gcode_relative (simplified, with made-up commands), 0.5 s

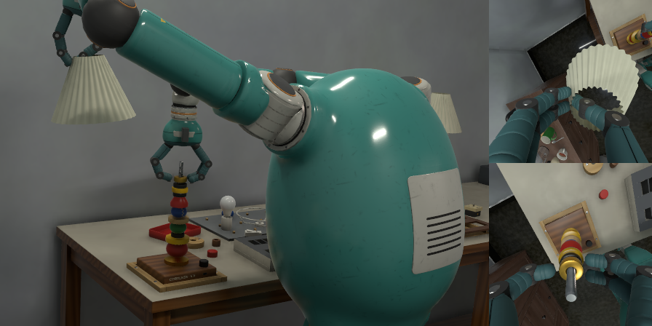R 371 150 225, 1 1 -100, -51 -86 -1, 36, tips 0 -27 129, 12 26 130, -12 26 131. L 391 423 502, 13 17 -98, -61 -76 -22, 0, tips 0 8 145, 12 -6 146, -12 -6 146. Base. Camera -885 1181 601, 70 -69 -19, -69 -72 7

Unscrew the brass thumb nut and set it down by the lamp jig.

T1 G91 G1 X0.2 Y-1.1 Z-0.2 A0.3 B0.5 C-60.2 S36.2
